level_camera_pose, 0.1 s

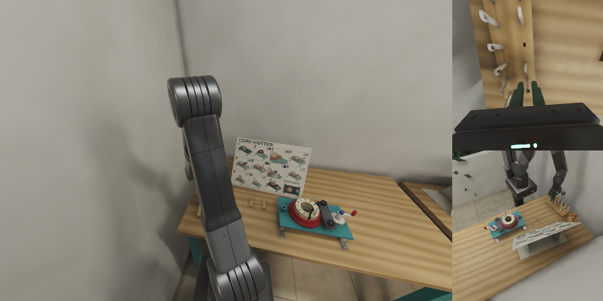R -73 661 502, 0 100 0, 100 0 -4, 16. Base. Camera 1562, 0 57 82, 100 0 0
R482665375500600500600500496016 B500500500

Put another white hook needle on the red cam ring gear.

R482665375500600500600500496000
